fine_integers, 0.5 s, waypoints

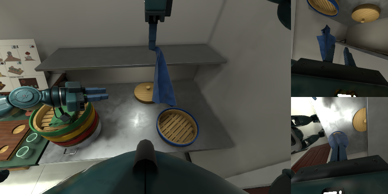R 477 -22 476, 0 0 -100, 100 1 0, 2. L 419 166 311, 45 -82 -34, 88 48 0, 29. Base. Head 0 46. Camera 111 0 609, 70 0 -72, 0 -100 0
47686,-2163,47556,22060,22363,88,237,41872,16591,31123,10083,17084,-7080,2874,0,0,0,-10,8004

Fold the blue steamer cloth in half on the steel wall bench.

47536,-2141,47648,22057,22338,116,85,41758,16592,31191,10087,17071,-7074,2874,0,0,0,15,7985
